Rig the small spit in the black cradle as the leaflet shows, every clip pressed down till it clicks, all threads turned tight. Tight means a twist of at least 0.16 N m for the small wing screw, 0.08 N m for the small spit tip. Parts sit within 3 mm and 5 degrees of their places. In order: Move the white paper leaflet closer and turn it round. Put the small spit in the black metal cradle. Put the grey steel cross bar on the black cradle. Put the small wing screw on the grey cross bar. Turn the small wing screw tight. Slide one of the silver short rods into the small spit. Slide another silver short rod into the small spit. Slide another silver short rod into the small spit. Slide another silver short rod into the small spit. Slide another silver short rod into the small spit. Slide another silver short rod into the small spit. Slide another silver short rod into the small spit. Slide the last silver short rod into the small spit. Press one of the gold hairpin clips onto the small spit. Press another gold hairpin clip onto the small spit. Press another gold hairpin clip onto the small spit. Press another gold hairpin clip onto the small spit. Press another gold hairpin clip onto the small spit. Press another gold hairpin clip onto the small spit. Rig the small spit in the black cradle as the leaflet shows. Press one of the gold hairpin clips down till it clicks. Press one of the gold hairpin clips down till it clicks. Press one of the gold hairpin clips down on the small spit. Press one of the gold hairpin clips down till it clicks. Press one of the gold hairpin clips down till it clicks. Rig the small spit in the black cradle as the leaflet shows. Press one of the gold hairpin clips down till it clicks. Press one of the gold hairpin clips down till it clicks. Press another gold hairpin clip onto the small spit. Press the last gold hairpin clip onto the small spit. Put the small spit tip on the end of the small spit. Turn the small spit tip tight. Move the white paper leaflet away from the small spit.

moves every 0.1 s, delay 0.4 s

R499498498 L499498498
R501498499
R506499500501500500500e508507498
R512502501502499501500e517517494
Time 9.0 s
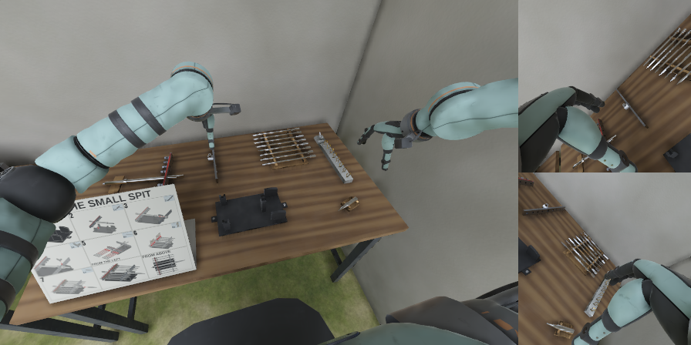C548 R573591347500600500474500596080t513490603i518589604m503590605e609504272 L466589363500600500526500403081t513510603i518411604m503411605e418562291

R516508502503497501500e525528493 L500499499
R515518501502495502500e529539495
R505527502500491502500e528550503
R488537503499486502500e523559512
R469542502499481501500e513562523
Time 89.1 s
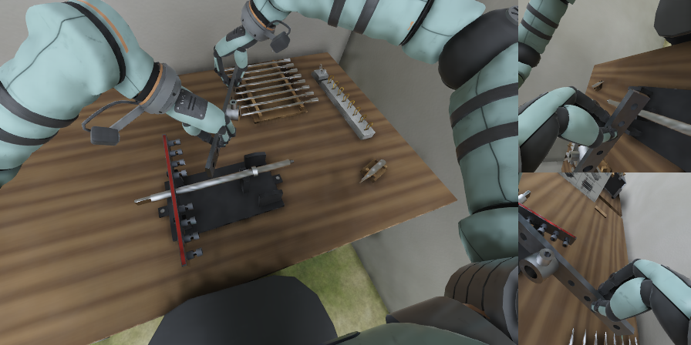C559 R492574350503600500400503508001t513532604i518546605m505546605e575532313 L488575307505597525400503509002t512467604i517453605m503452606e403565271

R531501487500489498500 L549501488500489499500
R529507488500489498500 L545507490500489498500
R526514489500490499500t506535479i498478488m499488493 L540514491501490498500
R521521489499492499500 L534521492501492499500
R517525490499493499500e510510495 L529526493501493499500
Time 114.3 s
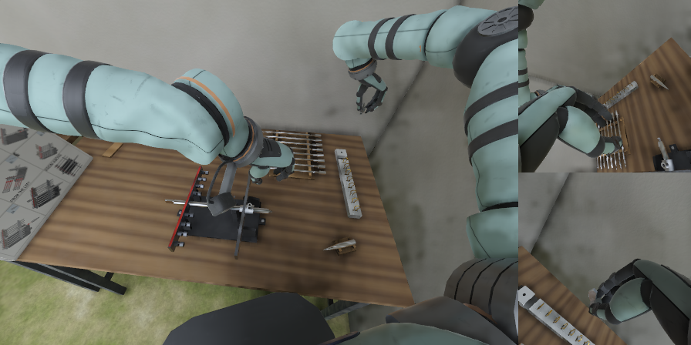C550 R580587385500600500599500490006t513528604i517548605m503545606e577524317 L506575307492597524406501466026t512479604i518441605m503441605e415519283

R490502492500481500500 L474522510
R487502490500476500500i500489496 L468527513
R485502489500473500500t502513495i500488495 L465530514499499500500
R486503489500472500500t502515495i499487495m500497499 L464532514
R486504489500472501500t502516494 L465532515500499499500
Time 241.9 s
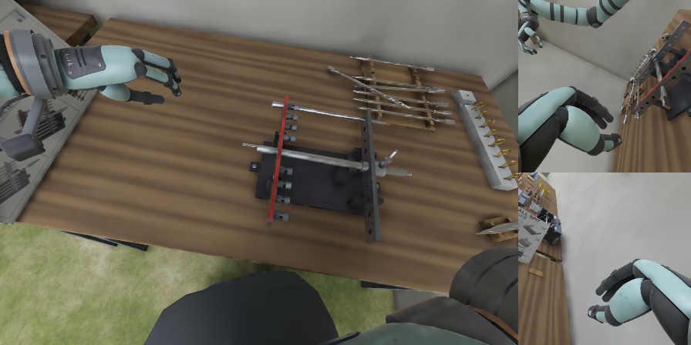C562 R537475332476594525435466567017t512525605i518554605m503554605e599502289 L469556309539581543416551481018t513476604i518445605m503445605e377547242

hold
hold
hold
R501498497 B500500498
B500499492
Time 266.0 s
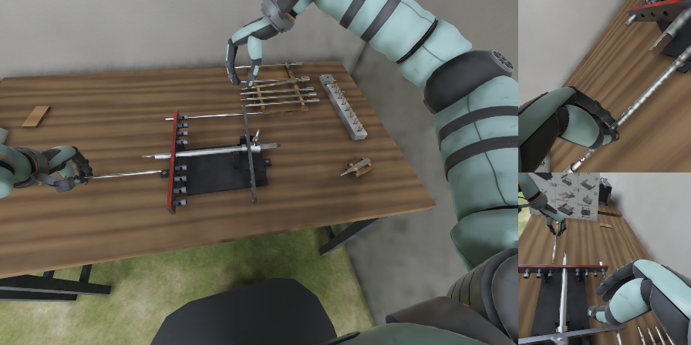C558 R494567344493589455411515542017t512525605i518554605m503554605e577544315 L408603307495600500517500401004t512470605i518453606m504453606e370558223

R498506499
R501500499500500500500
hold
hold
hold
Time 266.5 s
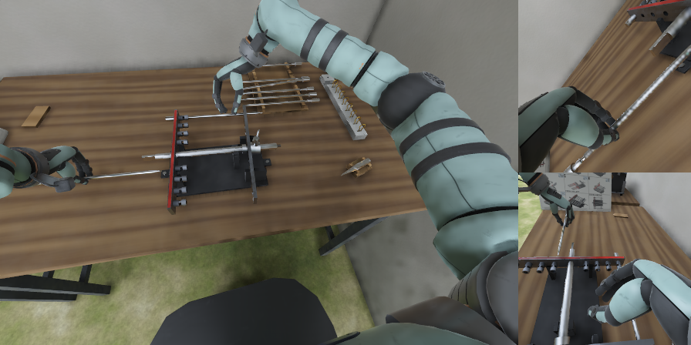C558 R486584344499583444408521534017t512525605i518554605m503554605e565554317 L409604307495600500517500401004t512470605i518453606m504453606e370558223

hold
L500498499
hold
hold
R501498499
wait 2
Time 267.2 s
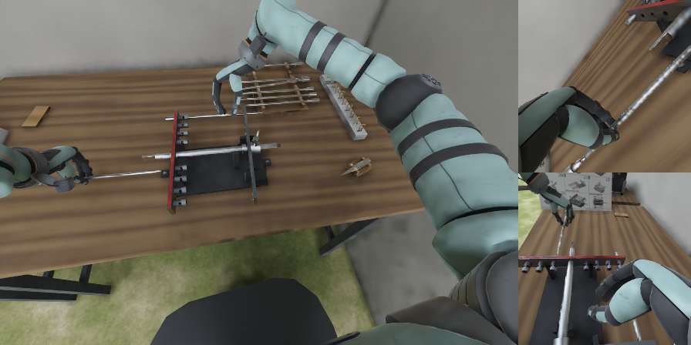C558 R486585345499583444408522533017t512525605i518554605m503554605e565554317 L408604307495600500517500401004t512470605i518453606m504453606e370558223

R502498499 L504498499
L507498499
L510497500500500499500
L513497501
L513497501
L511497501
L508498500500500499500
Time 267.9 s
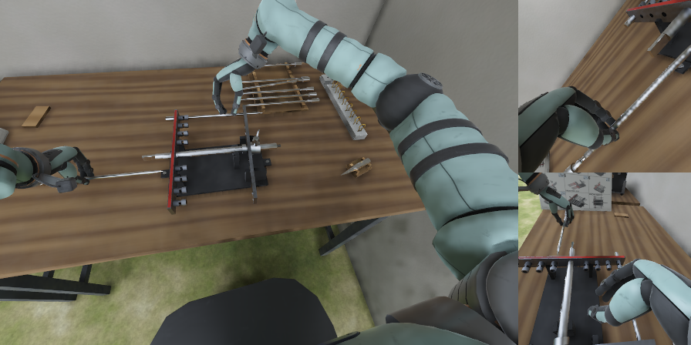C558 R486585345499583444408522533017t512525605i518554605m503554605e565554317 L410604307495600500517500401004t512470605i518453606m504453606e370558224

L505498500
Lt502493498i499505498m500502499
L502498499
hold
hold
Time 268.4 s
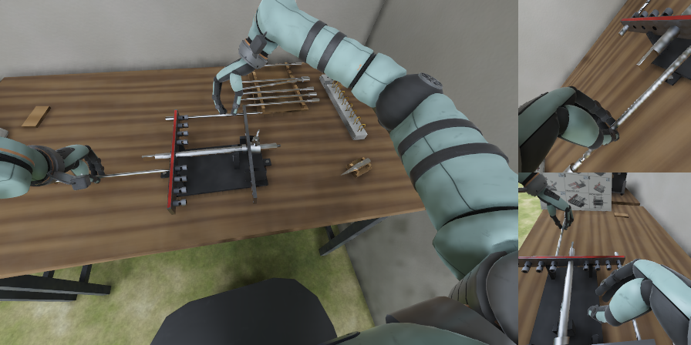C558 R486585345499583444408522533017t512525605i518554605m503554605e565554317 L415603307497600499517500401004t512470605i518453606m504453606e372560228

L502498500t501491497i500506498m500503499
L504498500t501490497
L509498501500501500500t501489497i500507498
L513498502m500504499
L518498502
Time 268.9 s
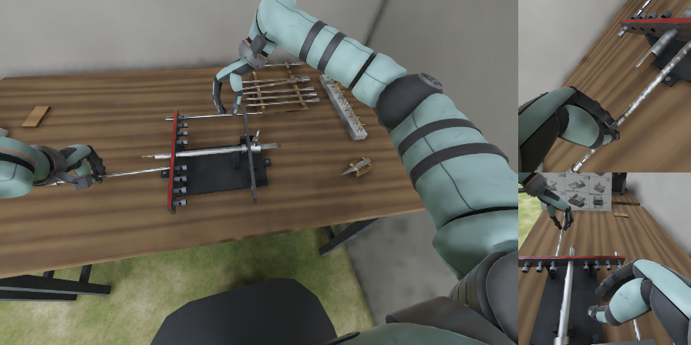C558 R486585345499583444408522533017t512525605i518554605m503554605e565554317 L416603308497600499517500401004t513470605i518453606m504453606e372561228

L524498503i499508497
L529498504
L534498504
L538498505
L538498505
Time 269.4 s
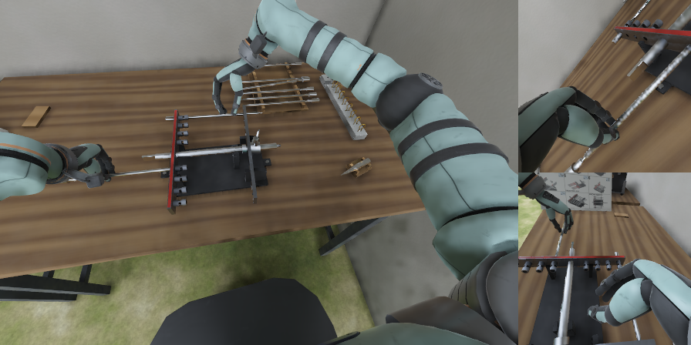C558 R486585345499583444408522533017t512525605i518554605m503554605e565554317 L421603309497600499516500401003t513469605i518453606m503453606e374563233

L534498504
L527498503
L518498502
L510498500t500492497i499505498m500503498
L504498499t500497499i500502499m500501499
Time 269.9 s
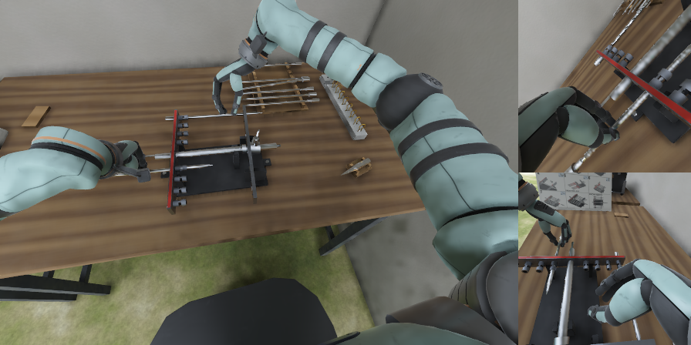C558 R486585345499583444408522533017t512525605i518554605m503554605e565554317 L440603312497600499516500401003t513469605i518454606m503453606e382568249

Lt500501500i500499500m500499500
Lt500501500i500499500m500498500
Lt500502500i500498500m500498500
Lt500502500i500498500m500497500
Lt500505500i500494500m500494500
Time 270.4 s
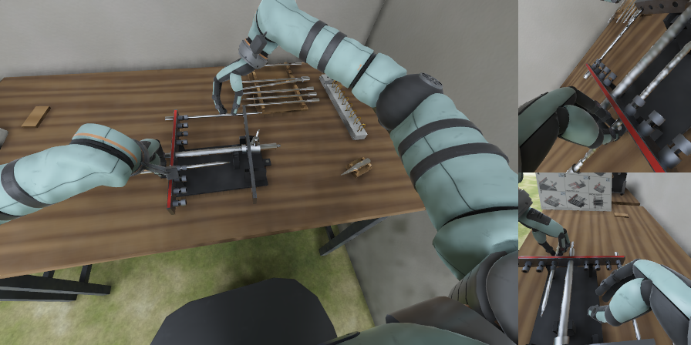C558 R486585344499583444408521533017t512525605i518554605m503554605e565554317 L448603313497600499516500401004t513470605i518453606m503453606e388570256

hold
Lt500503499m500497499
Lt500501499
Li500500499
hold
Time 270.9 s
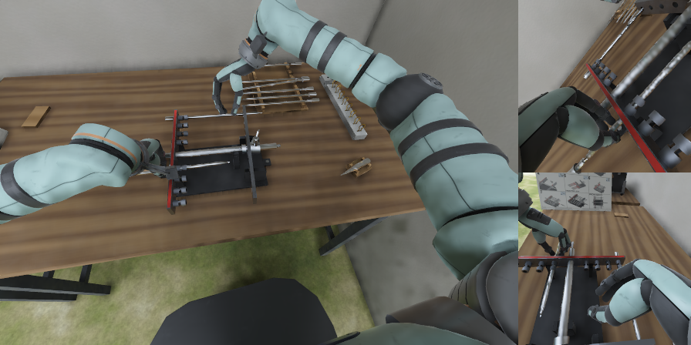C558 R486585345499583444408521533017t512525605i518554605m503554605e565554317 L448603313497600499516500401011t513473605i518450606m503449606e388570256

hold
Lt500499500
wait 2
L501496499
L500492499
L498487499
L493484498500498500500t500498500i500501500m500503500
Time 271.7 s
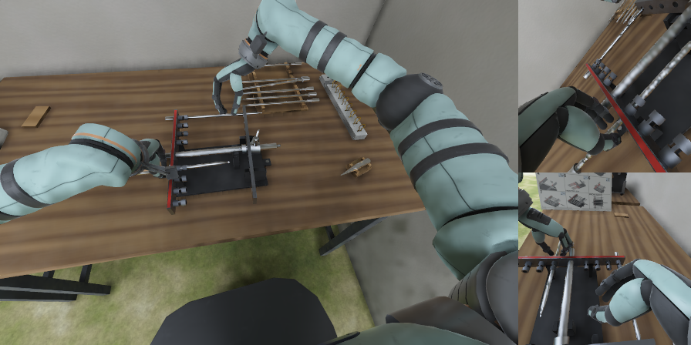C558 R486585345499583444408521533017t512525605i518554605m503554605e565554317 L448603313497600499516500401016t513475604i518446605m503446605e388570256

L480487495501494498500t500496500i500504500m500505500
L467492493501490496500
L456496491501487495500t500496500i500504500m500505500
L451499490500486495500t500498500m500501500
L454502491500487496500t500497499m500501499e482495463
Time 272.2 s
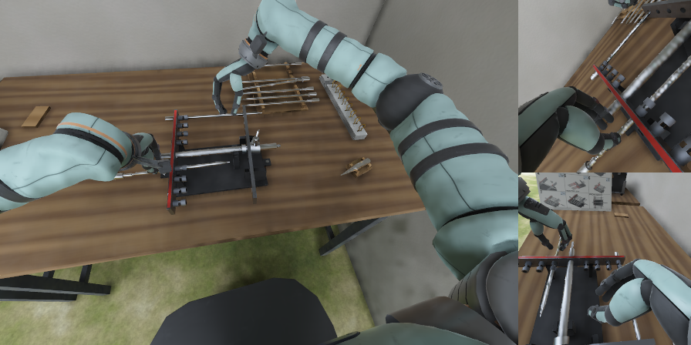C558 R486585345499583444408521533017t512525605i518554605m503554605e565554317 L446598313497600499519500402014t513474604i518447605m503447605e386566256

L460504492501489497500t500499500m500501500
L472508494501493498500t500499500
L485512497500496499500t500496499i499503499m500502500
L497512499t500500501i500501500m501500500
L505510500t500499500i500501500m500501500
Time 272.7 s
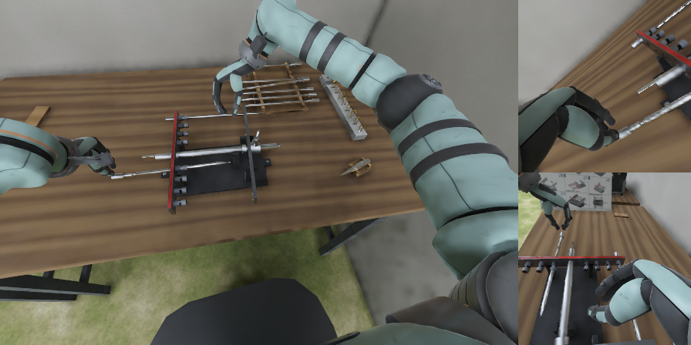C558 R486585345499583444408521533017t512525605i518554605m503554605e565554317 L422598309507600501541498409005t513469604i518451605m503452605e375562237

L511505501t500496498i500502499m500502499
L515501501t500501500i500500501m500499500
L517499502i500500501
L517498502m500499501
L517497502t501500500i500501499m500501500
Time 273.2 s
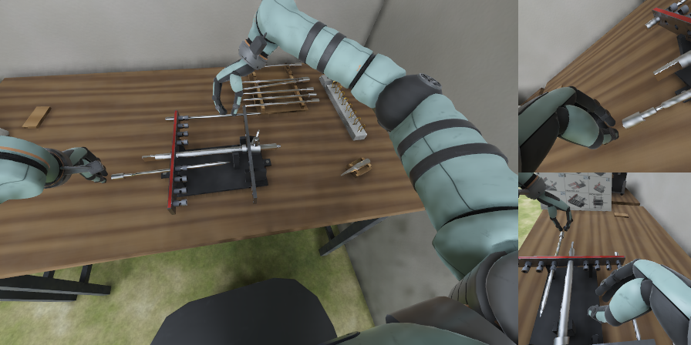C558 R486585345499583444408522533017t512525605i518554605m503554605e565554317 L417605308508600502546498411002t513468604i518453605m503453605e373564230

L516497502t502502501i500500499m500501500
L513497501
L510497501m500499500
L506497500t501501501i500500501
L504498499
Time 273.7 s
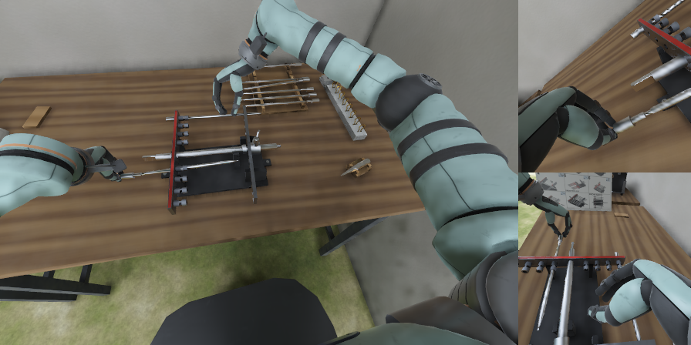C558 R486585345499583444408522533017t512525605i518554605m503554605e565554317 L426605310508600502546498411001t512467604i518454605m503453605e376567238

L502498499
Lt500499500
L499498499
hold
L499498499
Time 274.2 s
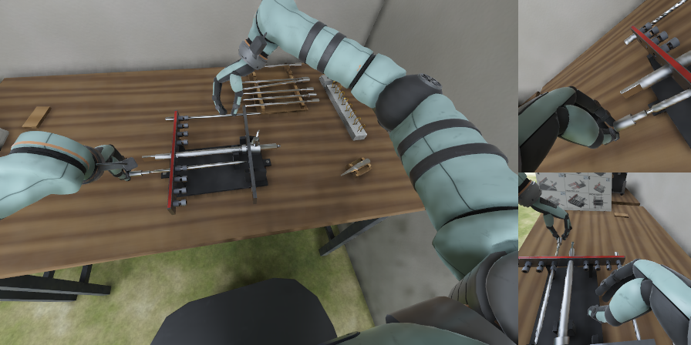C558 R486585345499583444408522533017t512525605i518554605m503554605e565554317 L429604310508600502546498411004t513469605i518453606m503453605e378568241

L500498499
hold
hold
L502498499
L503498500
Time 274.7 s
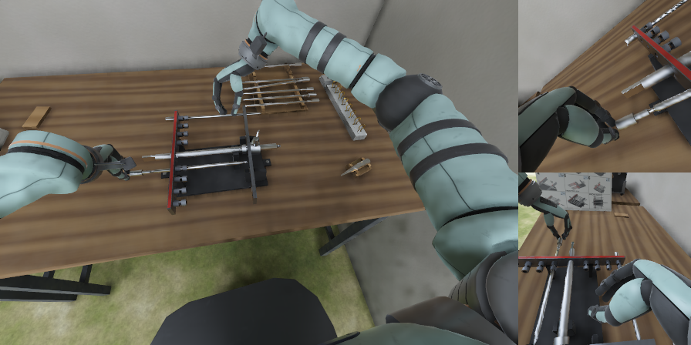C558 R486585345499583444408522533017t512525605i518554605m503554605e565554317 L429604310508600502546498411003t513469605i518453606m503453605e378568241

L505499500
L506499500
L508498500
L509498500t500500499
L508498500
L505498500
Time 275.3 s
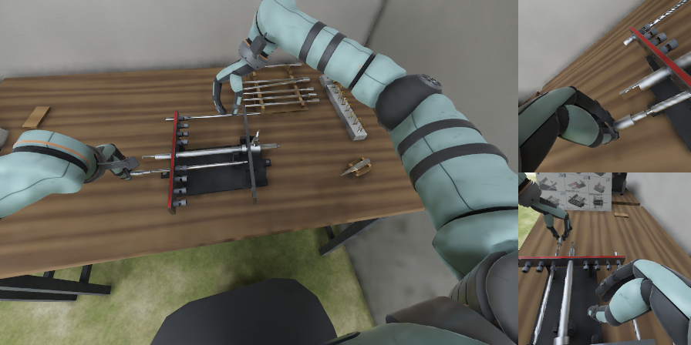C558 R486585345499583444408522533017t512525605i518554605m503554605e565554317 L430604310508600502546498411003t512468605i518453606m503453605e378568242

hold
hold
hold
L503499499
L506499500
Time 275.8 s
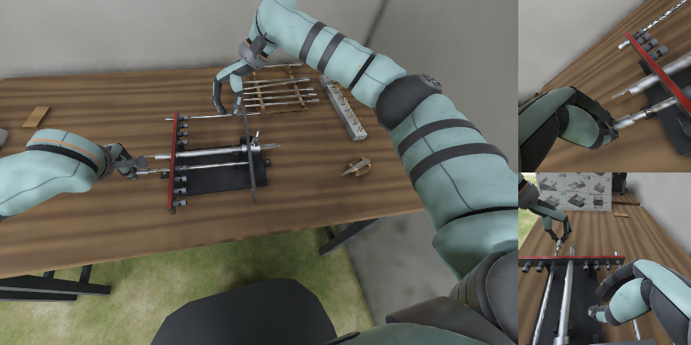C558 R486585345499583444408521533017t512525605i518554605m503554605e565554317 L433604311508600502546498411003t512468604i518453606m503453605e380569245

L511498501t500500501
L516498502
L520497502
L521498502t501500500
L519498502
L515498501
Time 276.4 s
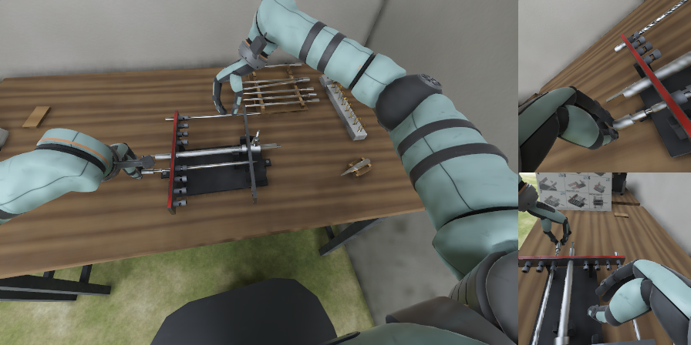C558 R486585345499583444408522533017t512525605i518554605m503554605e565554317 L437604311508600502546498411003t512469604i518453606m503453605e382569247

L510498500
L505498500
hold
hold
Li500501499
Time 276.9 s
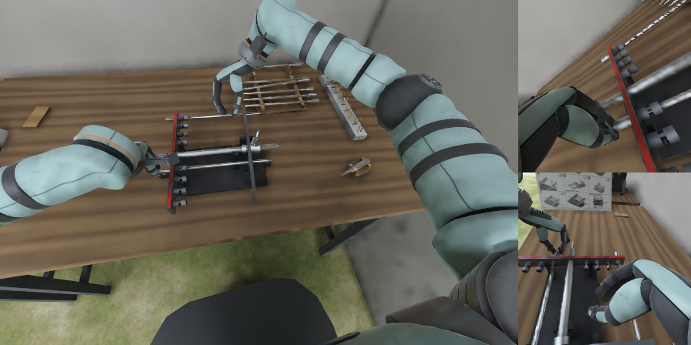C558 R486585345499583444408521533017t512525605i518554605m503554605e565554317 L446604313508600502546498411003t512469605i518453606m503453605e388570255

hold
Rt500498499i500502500m500502500 Lt503499500
R505499497502501503500t500495499i500505500m500505500 L500497498
R512498495505502507500 L497494498
R523498492508503513500t500497500 L495487498
R532498488511504519500 L494482498
R539499485514505524500 L496483498t499500500
R543501483516506526500 L498486498
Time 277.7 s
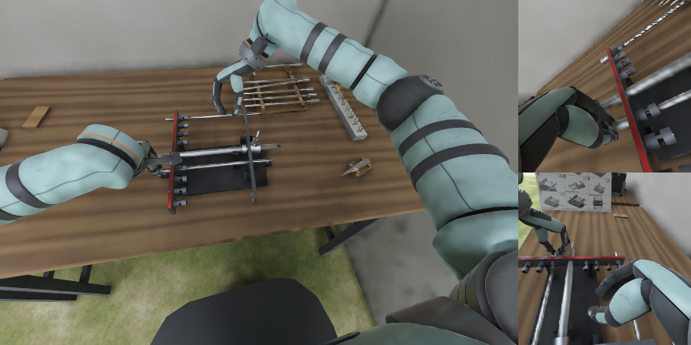C558 R487585344497583445408520534020t512523604i518556605m503556605e567554316 L447604313508600502546498411004t512469605i518452605m503453605e389570256

R541506484515506525500 L500491498
R536511486513505523500 L500496499
R529519488511504519500
R522524490509503515500
R513525493506502511500
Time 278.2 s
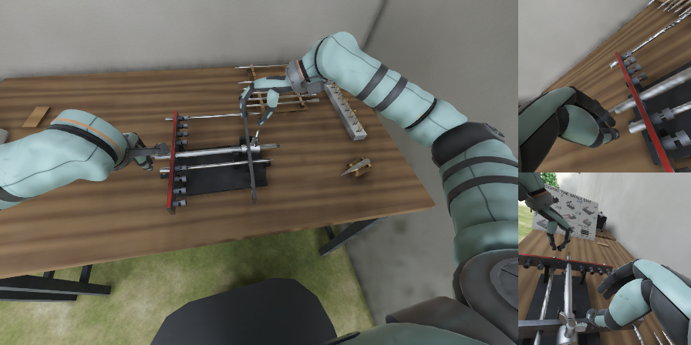C558 R503585339461586467412476542026t512520604i518559605m503559605e598568302 L444597312508600502546498411003t513468605i518453605m503453605e385565256

R504522495503502507500
R497517496501501503500
R493514497
R492510498
R492506498
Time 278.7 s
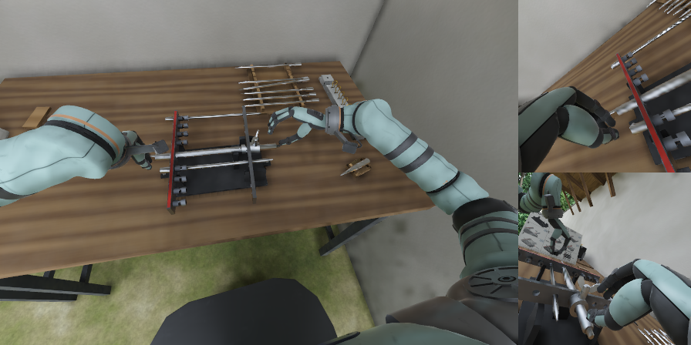C558 R516596334432573487429441539026t512520604i518559605m503559605e610589278 L443596313508600502546498411003t513468605i518453605m503453605e385565256

R494502498
R497500498
hold
hold
hold
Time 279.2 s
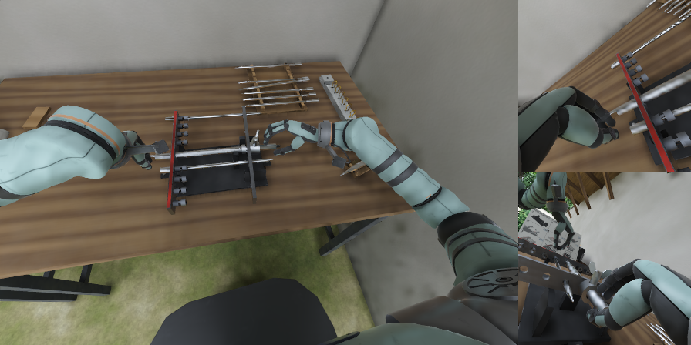C558 R513603333430571488431439539026t512520604i518559605m503559605e606595275 L443596313508600502546498411003t513468605i518453605m503453605e385564256

hold
hold
R499499499 L499499499
hold
R499498499
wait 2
R499498498
R497499498
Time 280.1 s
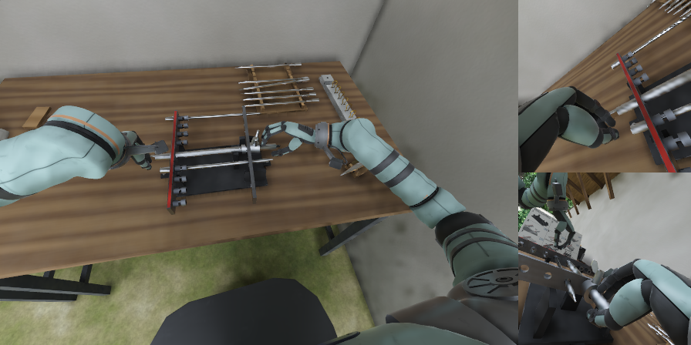C558 R512604333430571488431439539026t512520604i518559605m503559605e606596276 L443596313508600502546498411003t513468605i518453605m503453605e385565256

R496499498
R495498498
R495498499
R496499499i500501501
R497499498i500502501
hold
R501499499i501503501
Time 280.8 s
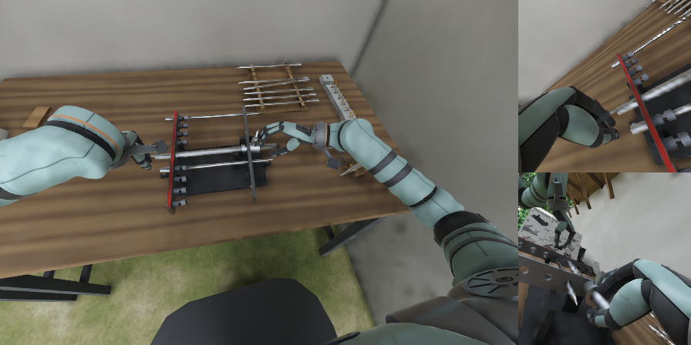C558 R511604333430571488431439540025t512520604i518558605m503559605e605596276 L443596313508600502546498411003t513468605i518453605m503453605e385565256

R504499499i501504501
R505498500
R505498500i500501500
R504498499i500499499
hold
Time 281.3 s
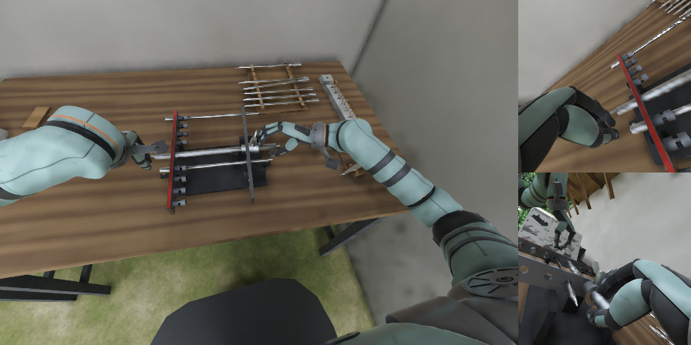C558 R511604333430571488431439539026t512520604i518558605m503559605e605596276 L443596313508600502546498411003t513468605i518453605m503453605e385565256

R500499499i500499500
hold
R500498499 L500498499
R501496499 L500494499
R503493500 L500487498
R506487500 L500477498
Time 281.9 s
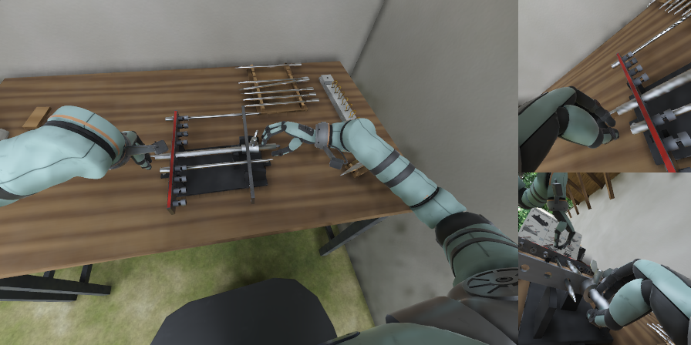C558 R513604333430571488431439539026t512520604i518559605m503559605e606596275 L443596313508600502546498411003t513468605i518453605m503453605e385565256

R508481500t501502500i500497500m500498500 L500469499
R508472500t501504500i500496500m500496500e511484507 L500466499e500479506
R507464500m500496500e511479510 L500467499
R504457500t500503499i500497499m500499500e510476512 L500475499
R502452499t500501500i500499500m500499500e508473513 L500484499
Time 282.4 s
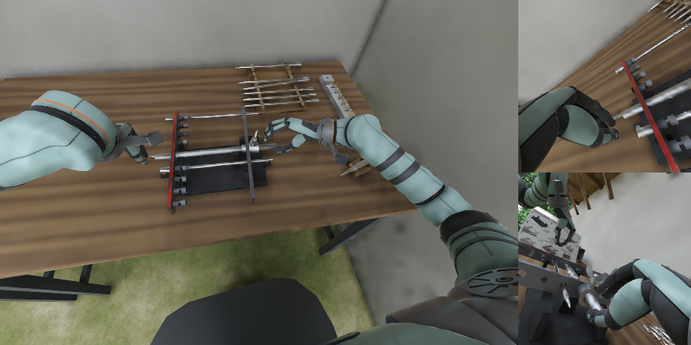C558 R515600333431571488431439539026t512520604i518559605m503559605e607594276 L443589312508600502546498411003t513468605i518453605m503453605e385560257

R500450499t500501500i500498500e506472514 L499492498
R499449499t500503500i500497500m500499500e504471515 L499496498
R499449499t500500501i499500500m500499500e503471514
R500449499t500501500i500499500e502471513 L500499499
R500454499t500499500i500502500e500475511
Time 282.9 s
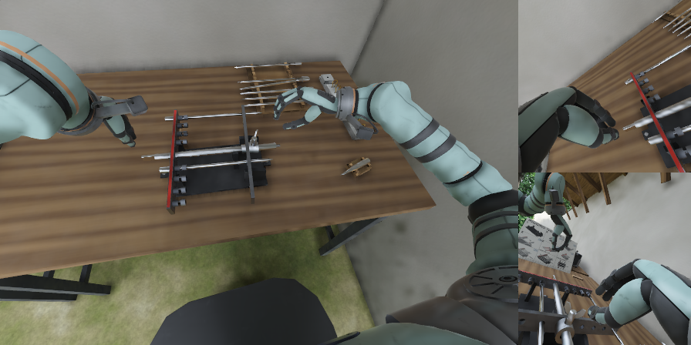C558 R517578334431571488431439539018t513524604i518554605m503556605e613581281 L443576313508600502546498411003t513468605i518453605m503453605e385550259

R500462498e499480509
R500473498e498486507
R499484499e498493505
R499491499
hold
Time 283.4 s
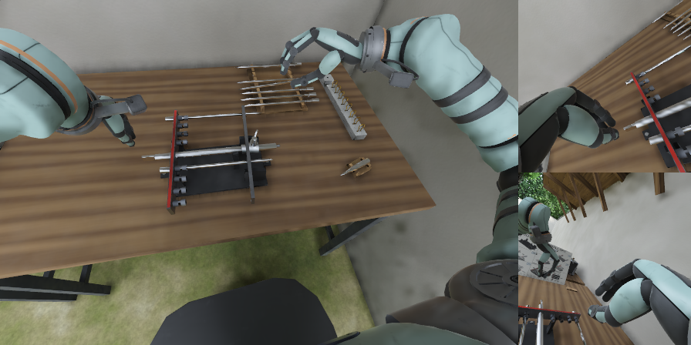C558 R517552334431571488431439539016t513525604i518553605m503554605e615565288 L443576312508600502546498411003t513468605i518453605m503453605e385549259

hold
hold
B502501504
R500499499 B507504516
B514509533
B521514547
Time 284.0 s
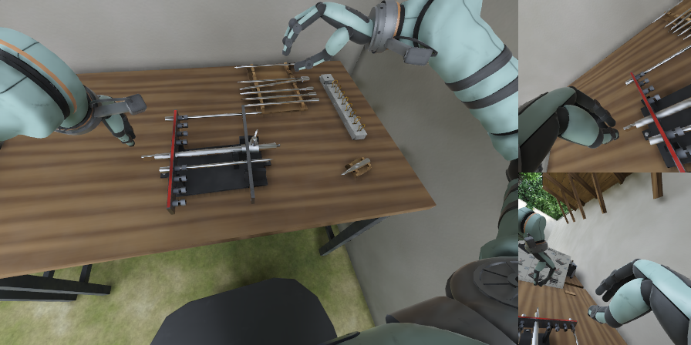C558 R517546334430571488431439540017t513525604i518554605m503554605e615560289 L443576312508600502546498411003t513468605i518453605m503453605e385549259

B526517557
B528519563
B528519564
B526518559
B522515550
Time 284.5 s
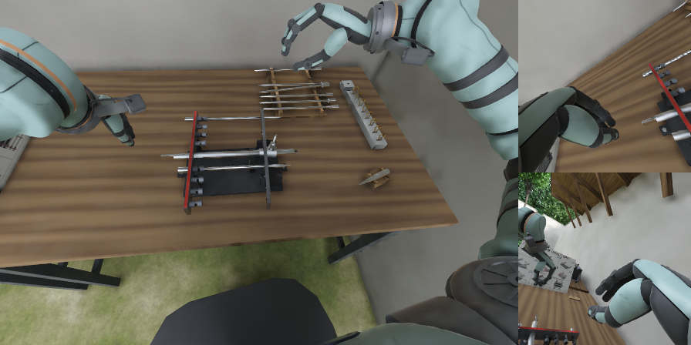C558 R517546334430571488431439539017t513525604i518554605m503554605e613560291 L442576313508600502546498411003t513468605i518453605m503453605e383549260

B516510536
B508505520
hold
hold
hold
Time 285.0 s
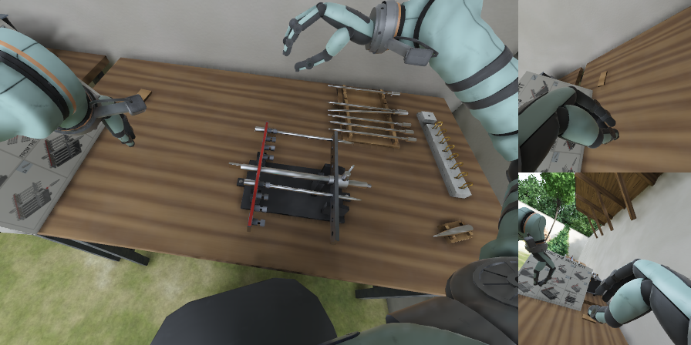C558 R518546333431571488431439540017t513525604i518554605m503554605e616560288 L444576312508600502546498411003t513468605i518453605m503453605e385549258

hold
hold
hold
hold
hold
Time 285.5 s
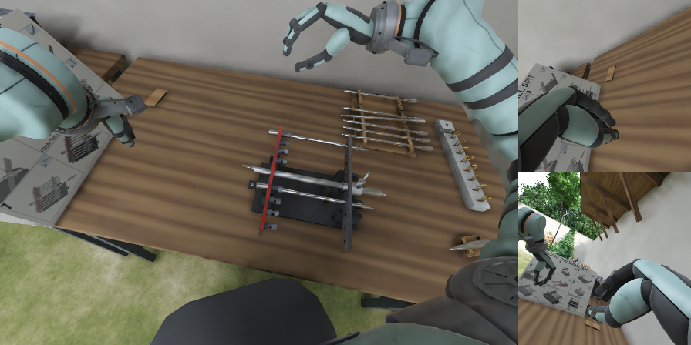C558 R517546334430571488431439539017t513525604i518554605m503554605e615560290 L443575312508600502546498411003t513468605i518453605m503453605e384549259

hold
hold
R499502500e497507503 L499502500e498494500
R499510500e495520505 L499510500e495485499
R499518501499500500500e495530507 L500518500499500500500e495486501
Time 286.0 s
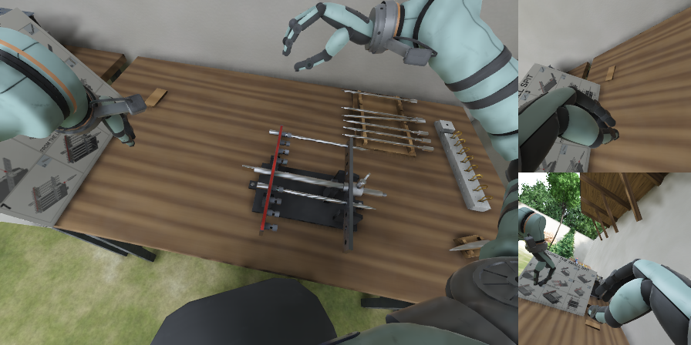C558 R517546334430571488431439539017t513525604i518554605m503554605e615560289 L443576312508600502546498411003t513468605i518453605m503453605e385549259

R499523501e496534507 L500523500e496493503
R500524500e497533506 L499524500e496500503
R500519498e499528506 L500519499e497503503
R500513496e500523507 L500513497e498503504
R501507496501500500500e500518508 L500506496501500500500e498501503
